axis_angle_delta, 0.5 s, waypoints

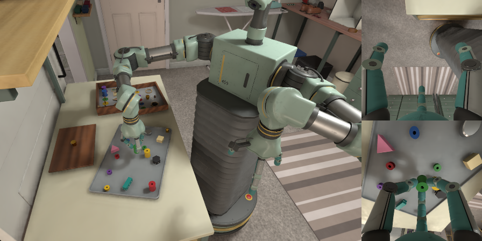R 502 -176 69, 0 0 -100, -69 73 0, 22, tips 0 -18 146, 17 10 146, -17 10 147. L 364 270 240, 0 0 -100, 0 -100 0, 142, tips 0 82 147, 71 -41 147, -71 -41 147. Base. Camera 802 389 764, -53 -53 -66, -72 69 3

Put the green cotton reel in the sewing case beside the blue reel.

right position: -4.2 -18.9 3.4; rotation: 0.01 -0.01 -1.00 10.9; gripper: 0.7; thumb: 0.0 0.8 -0.3; index: -1.1 -0.5 -0.5; middle: 1.1 -0.7 -0.6
left position: 0.0 -0.1 0.0; rotation: 0.52 -0.85 0.05 0.1
base: 0.0 0.0 0.0
